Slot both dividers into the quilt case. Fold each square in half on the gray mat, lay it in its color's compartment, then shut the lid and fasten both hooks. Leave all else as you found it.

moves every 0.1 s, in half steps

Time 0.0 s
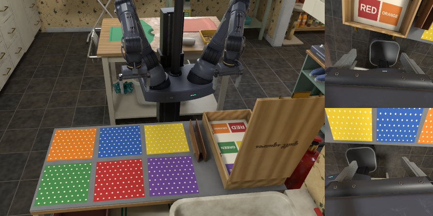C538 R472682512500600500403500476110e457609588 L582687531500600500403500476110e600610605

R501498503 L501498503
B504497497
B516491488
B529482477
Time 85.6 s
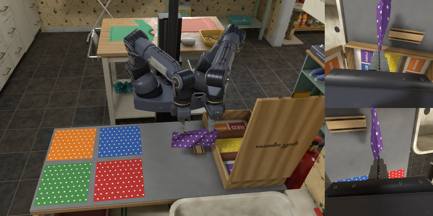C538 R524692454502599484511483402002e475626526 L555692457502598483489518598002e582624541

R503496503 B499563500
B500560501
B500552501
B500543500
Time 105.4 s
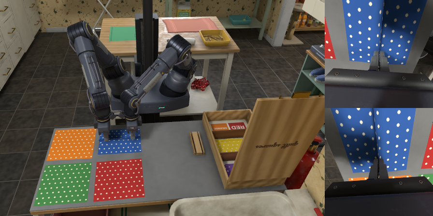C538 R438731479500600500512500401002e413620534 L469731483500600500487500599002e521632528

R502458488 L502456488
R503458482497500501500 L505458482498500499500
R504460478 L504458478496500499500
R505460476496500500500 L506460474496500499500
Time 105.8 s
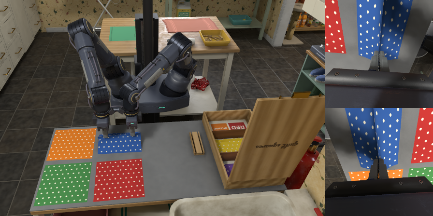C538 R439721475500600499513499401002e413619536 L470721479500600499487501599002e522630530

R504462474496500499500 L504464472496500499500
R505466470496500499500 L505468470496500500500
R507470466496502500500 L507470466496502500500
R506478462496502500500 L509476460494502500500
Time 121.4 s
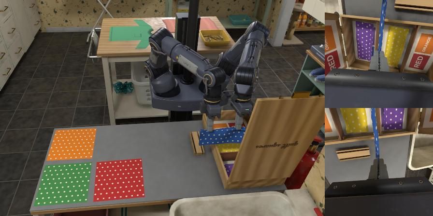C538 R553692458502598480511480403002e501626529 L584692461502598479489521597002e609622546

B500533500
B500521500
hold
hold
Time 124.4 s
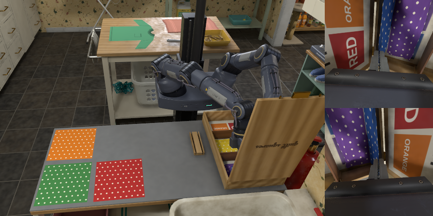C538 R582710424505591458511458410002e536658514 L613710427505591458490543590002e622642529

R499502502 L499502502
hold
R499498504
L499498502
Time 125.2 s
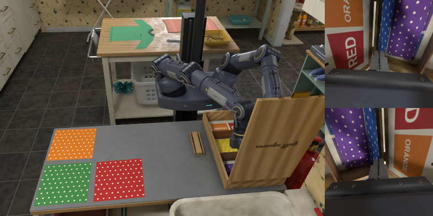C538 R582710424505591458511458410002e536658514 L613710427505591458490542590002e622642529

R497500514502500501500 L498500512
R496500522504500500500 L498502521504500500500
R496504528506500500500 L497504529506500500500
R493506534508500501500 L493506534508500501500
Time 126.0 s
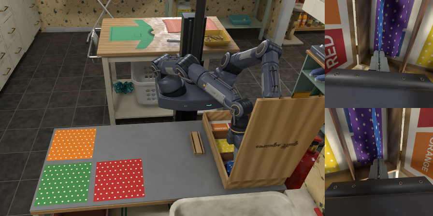C538 R581714435504594467511467406002e531650516 L612714438503595468489533594002e623638532

R496520528508500501500 L496518528508500501500
R496522528508500501500 L496520526507500498500
R496522526508500501500 L497522525509500499500
R496524522508500501500 L496526522508500501500
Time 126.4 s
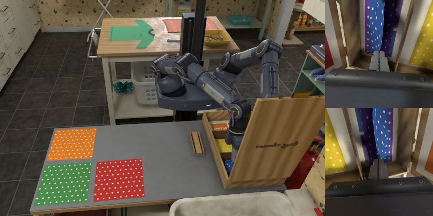C538 R580719440503596473511473405002e530649516 L611719443503596473489527596002e624638533

R497528520508500501500 L497528520508500501500
R498528516509500499500 L495528518508500501500
R498528516509500499500 L496528516508500501500
R498528512508500501500 L498528512508500501500
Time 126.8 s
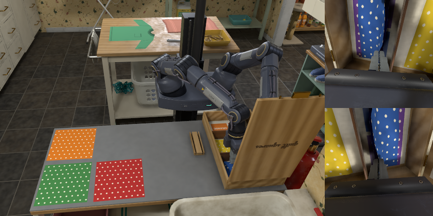C538 R580725443503598479511479403002e530651515 L611725446502598479489521597002e624640531

R496528509508500501500 L499526508508500501500
R498520506 L500520506
R499512504504500501500 L499512504504500501500
L499504504
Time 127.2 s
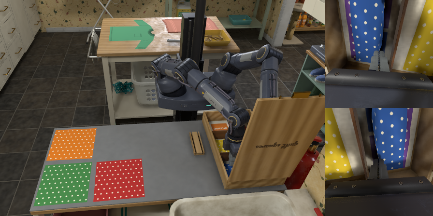C538 R580729444502598482511482402002e531654514 L611729447502598482489518598002e624642529

hold
L499498502
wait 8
R499498497500500500511 L499498497500500500511
R498498493500500500518 L499496491500500500518
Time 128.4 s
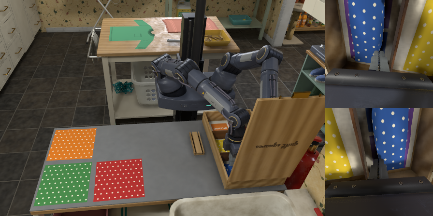C538 R580729443502598483511482402002e531655514 L611729447501598483489517598002e624643529

R499498491 L499496491
R500498494 L500496494
hold
hold
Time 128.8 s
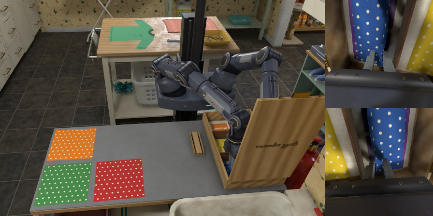C538 R580729441502598483511483402020e532657513 L611729445501599483489517598020e624644528

hold
hold
R497494501 L499494502
R497488503 L499490504
R498480506 L498482506
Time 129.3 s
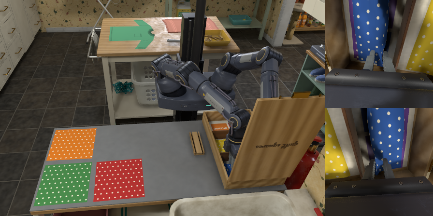C538 R580728441502598483511483402020e532656513 L611728445501599483489517598020e624644528

R499476508 L497476507
R499474508 L498472506
R498476506 L498474506
R499480504 L499480504
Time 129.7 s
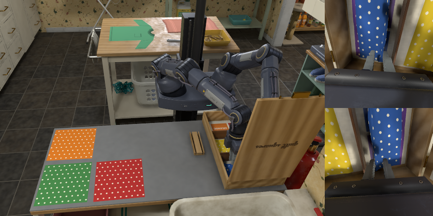C538 R580723442502598483511483402020e532654514 L611723446501598483489517598020e624641530

R499486504 L499486504
R499492504 L499492504
hold
hold
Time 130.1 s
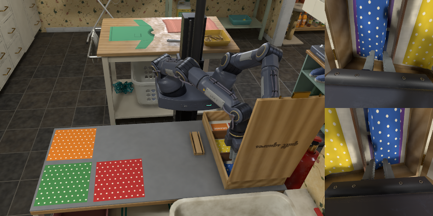C538 R580722443502598483511483402020e532653515 L611722446501599483489517598020e624641530

hold
R497502501503500499480 L500502500501500498480
R498506499504500500500 L501504498503500499500
R499510497 L499508497504500500500
R499510497504500501500 L499510497504500501500
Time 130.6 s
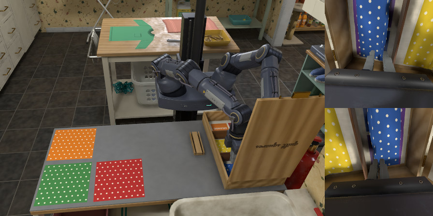C538 R580723442502599485511485402000e532655514 L611723446502599485489515598020e623642529

R497512501 L497512501504500501500
R499512504 L499512504
R497512507 L498512506
R497510507 L500512506
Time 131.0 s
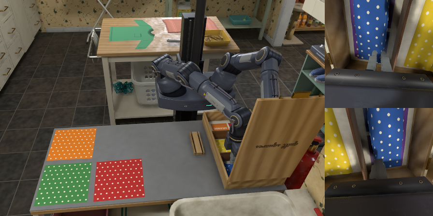C538 R580726442501599486511486402000e533657513 L611726446501599486489514598003e623644528

R497510507 L499512508
R499512508503500499500 L499512508
R499512508 L499510508503500499500
R499512508 L499512508
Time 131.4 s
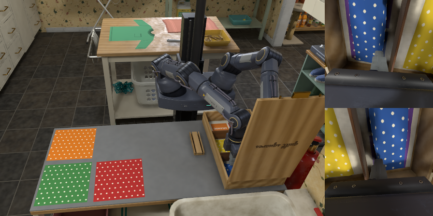C538 R580729443502599487511487401000e532657513 L611729447501599487489513599000e624644528

R497508507 L497510507
R497506507 L498506506
L499502504
hold
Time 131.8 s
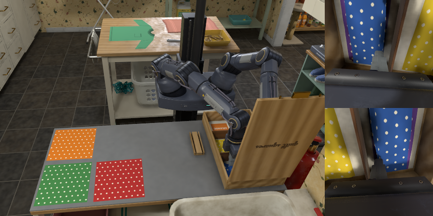C538 R580730444502599487511487401000e532657513 L611731448502599488489512599000e624645528

hold
hold
L499496502
R499490502 L499488502
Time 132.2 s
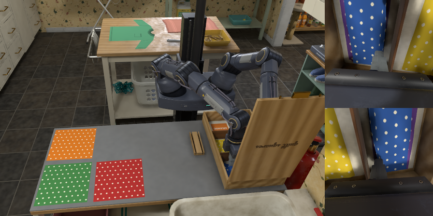C538 R580730444502599487511487401000e532657513 L611730448502599488489512599000e624645528

R499476504 L499476504
R498458506498500499500 L496458505497500501500
R495446507496500500500 L495446507496500500500
R493436512494500500500 L494434510494500500500
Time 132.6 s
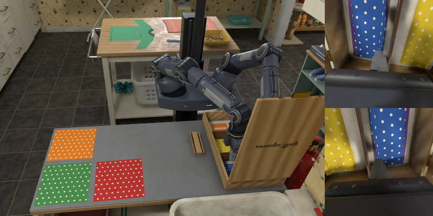C538 R580721445502599485511485402000e531653515 L610721449501599486489514598000e624641530

R489436517494500500510 L489436517494500500510
R479440526 L479440528
R469450537498500499517 L469450537498500499517
R458462544 L458462542
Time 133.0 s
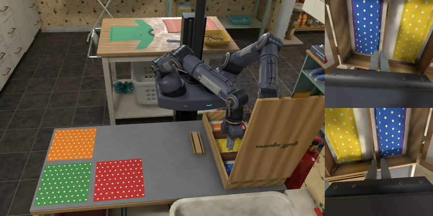C538 R575710451502598482511482402016e525641520 L606710454502598483489517598011e623632537

R449474545502500501517 L451474545501500498523
R445488543508500501500e447468516 L446488546506500500500
R442496544513500501506 L442496544512500502506
R440500546513500501500 L441500544512500502500
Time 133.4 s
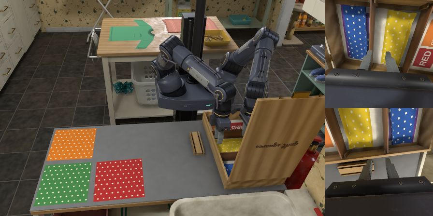C538 R563708460502599488511488401032e514632524 L594708463501599488489512599032e620627541

R440498546510500502507 L440500546513500501506
R442498544510500502500 L442498544511500500500
R445500543512500502505 L443500542510500502506
R446500539510500502500 L446500539510500502500
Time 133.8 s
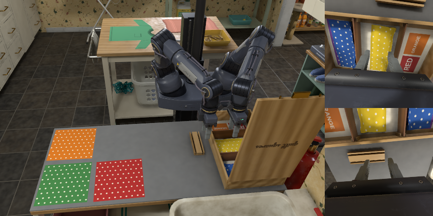C538 R551708469500600495512495401044e504627529 L582708472501600495489505599044e616625542

R452500537508500501500 L452500537510500502500
R463500529506500500500 L463500529
R475500520506500502500 L478500519504500501500
R489498511504500501500 L488498510
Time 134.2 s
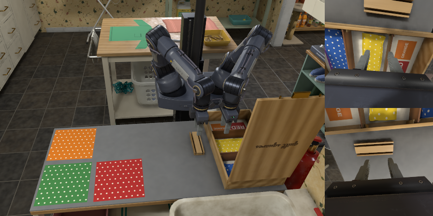C538 R544708474500600500512500401044e498624533 L575708477500600500489500599044e613625542

R497498503502500501503 L496498505502500501503
L499500502500500500500
hold
hold
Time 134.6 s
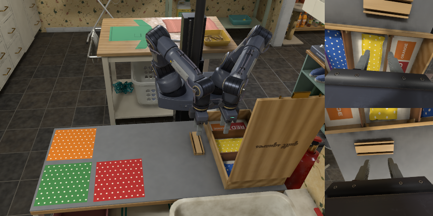C538 R544708474500600500512500401047e498624532 L574708477500600500489500599047e612625542

L501498503500500500503
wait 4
R501498503 L501498503
hold
hold
R501500503
hold
hold
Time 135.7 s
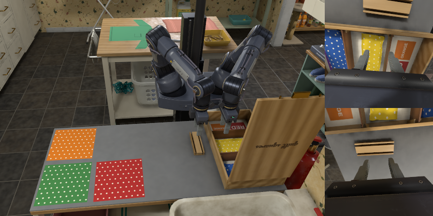C538 R544708474500600500512500401047e498624532 L575708478500600500489500599047e612625542

B500495500
B500487500
L497498501 B500477500
B500468500
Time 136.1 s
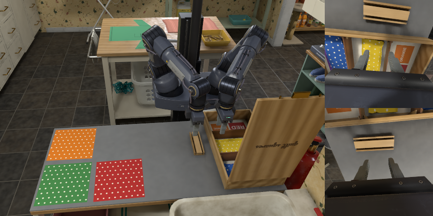C538 R539708474500600500512500401047e493624532 L570708477500600500489500599047e607625542

B501460500
B501453500
B501445500
B500439500
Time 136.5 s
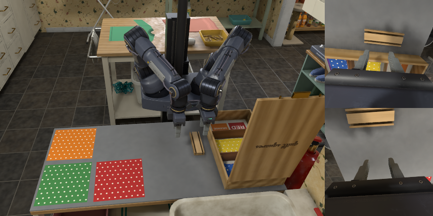C538 R517708471500600500512500401047e474624529 L547708474500600500489500599047e588625539

R495498502 B500436500
B501432500
B501429500
B501429500
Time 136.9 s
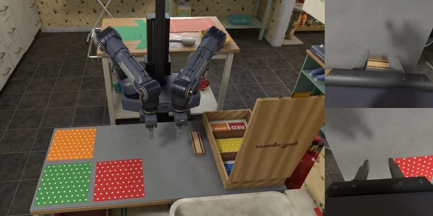C538 R491708468500600500512500401047e445624526 L522708471500600500489500599047e560625536

B501429500
B501432500
B500434500
B500439500
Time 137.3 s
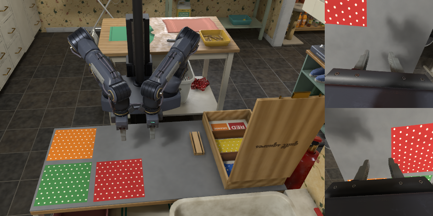C538 R459708464500600500512500401047e416624523 L489708467500600500489500599047e531625532

B500445500
B501453500
B501459500
B500467500
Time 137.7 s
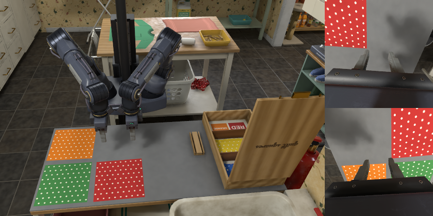C538 R439708461500600500512500401047e395624520 L470708465500600500489500599047e510625530

B500476500
B500486500
hold
hold
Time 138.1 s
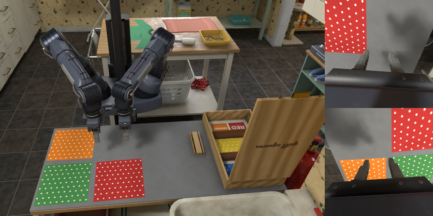C538 R434708461500600500512500401047e389624519 L465708465500600500489500599047e503625529

hold
hold
R501502492 L501502492
R505506481 L507506481
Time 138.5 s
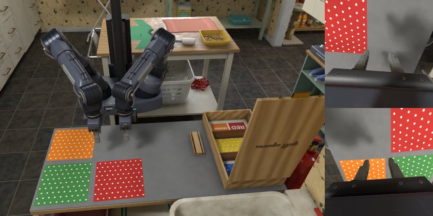C538 R435708460500600500512500401047e389624519 L466708463500600500489500599047e503625529

R512512462 L512514462
R515518450 L515516450
R517522438 L517520440
R517522434 L518522436500498500500
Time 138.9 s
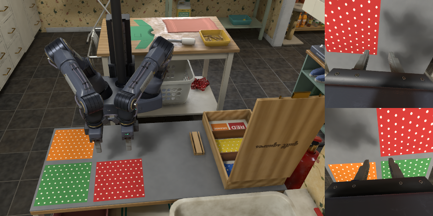C538 R438712448500600501512501401047e394631511 L469712452500600500488500599047e502632522

R518522432498498499500 L517524434
R517522434 L519522434
R519522434 L519522434
R519524434 L519524434
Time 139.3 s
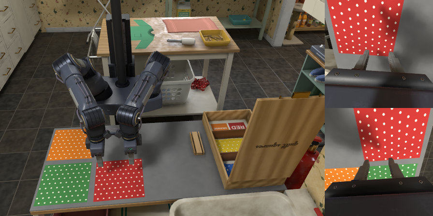C538 R442717434500600500513500401047e402644502 L473717438500600501488499599047e498644512

R517532440 L516534442498498499500
R514544447 L515544450
R510552469 L509552471
R504556489 L505556487
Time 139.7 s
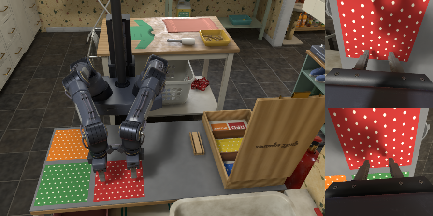C538 R445727424500600500513500401047e411660495 L475727428500600501487499599047e494660505

R500544500 L501546498
R499530502 L499528502
L499514504
R500504504
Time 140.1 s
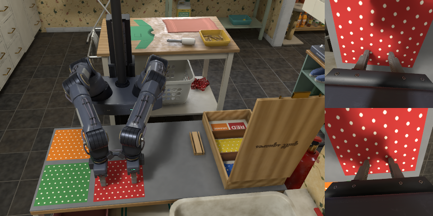C538 R445733424500600500513500401047e411663494 L475733428500600500487500599047e494663504

hold
hold
R499498502
hold
R499500502 L501500503
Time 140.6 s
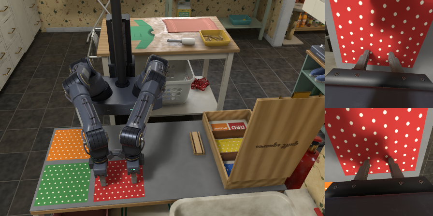C538 R445733424500600500513500401047e411662494 L475733428500600500487500599047e494663504

R499502504 L501502503
R500506504 L501504503
R501506503 L499506504
R499506502 L500506504
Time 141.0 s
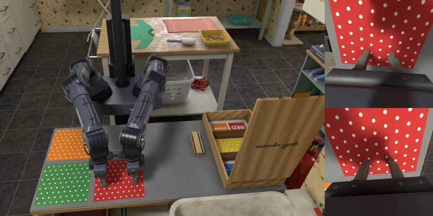C538 R445734424500600500512500401047e411663494 L475734428500600500487500599047e494663504

R499506502500500500497 L500508504500500500497
R499506502500500500504 L499508504500500500494
hold
R499506502500500500490
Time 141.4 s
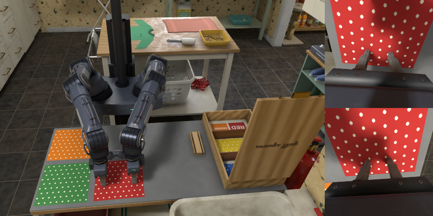C538 R445734424500600500512500401042e411663494 L475734428500600500487500599042e494663504

L499506502
R499506502500500500505 L499506502500500500495
hold
hold
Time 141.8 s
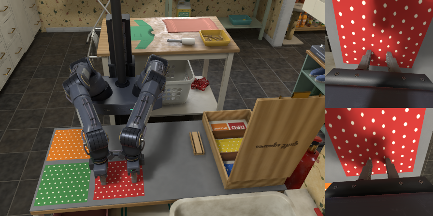C538 R445734424500600500512500401034e411663494 L475734428500600500487500599037e494663504

R499504502
R500504504500500500495 L501506503500500500495
hold
L501504503
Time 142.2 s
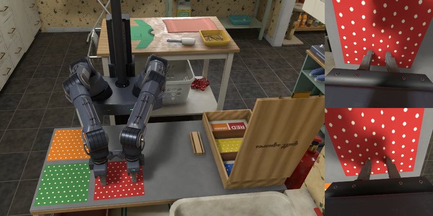C538 R445734424500600500512500401033e411663494 L475734428500600500487500599033e494663504

hold
R499506502500498500495 L499506502500500500495
hold
R499504502500500500500
